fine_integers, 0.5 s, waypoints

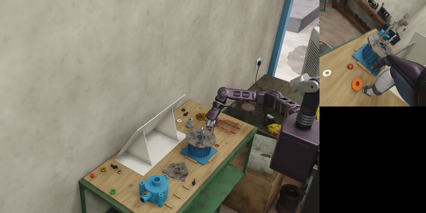R 532 -210 92, 0 2 -100, 1 100 2, 48, tips 13 10 105, 20 70 105, 5 70 105, -8 34 56, -18 33 50. Base. Camera -137 1255 1238, 49 -68 -54, -80 -60 5
53154,-20967,9248,124,31405,367,4777,1288,953,10464,1980,6989,10547,514,6992,10512,-828,3414,5561,-1816,3252,4969,0,0,0

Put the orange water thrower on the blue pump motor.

53094,-21021,6841,-13,31416,383,4795,1280,928,10464,1980,7004,10554,516,7003,10580,-830,3420,5575,-1802,3250,4960,-5,0,0
